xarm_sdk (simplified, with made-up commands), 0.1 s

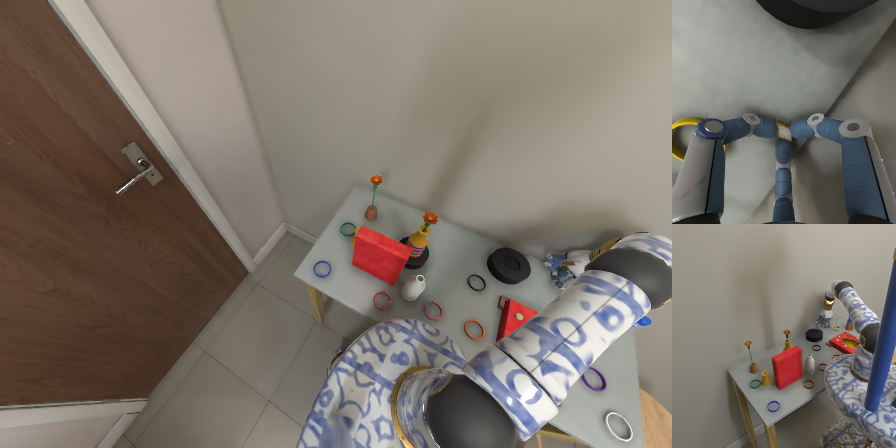R 620 -294 1, 10 10 -99, 99 -4 10, 15, tips 0 -17 132, 14 8 132, -12 6 132. Base. Camera 2 185 768, 49 27 -83, 48 -88 0
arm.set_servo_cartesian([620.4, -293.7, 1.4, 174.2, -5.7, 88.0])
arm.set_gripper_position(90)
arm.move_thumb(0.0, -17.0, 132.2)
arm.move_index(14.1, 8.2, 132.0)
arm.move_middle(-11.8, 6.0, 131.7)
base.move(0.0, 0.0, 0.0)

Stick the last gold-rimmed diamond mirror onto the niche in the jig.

arm.set_servo_cartesian([618.9, -294.8, 11.3, 174.2, -5.7, 88.0])
arm.set_gripper_position(3)
arm.move_thumb(0.0, -14.0, 131.2)
arm.move_index(10.1, 5.7, 130.1)
arm.move_middle(-8.4, 5.5, 130.7)
base.move(-0.1, -0.1, 0.0)
